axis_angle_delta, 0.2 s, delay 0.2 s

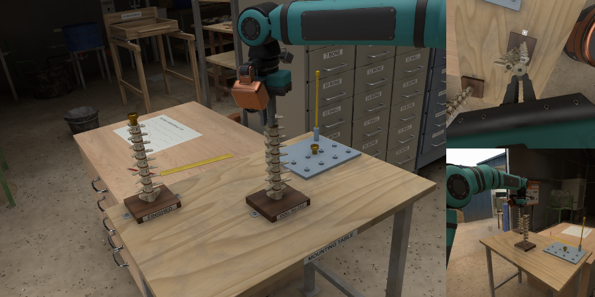R 841 41 256, 0 -1 -100, -99 -16 0, 10. Camera 338 740 605, 62 -66 -43, -76 -65 -10

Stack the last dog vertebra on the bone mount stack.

position: 0.0 -0.1 -0.4; rotation: 0.99 0.15 -0.02 0.6; gripper: 0.0
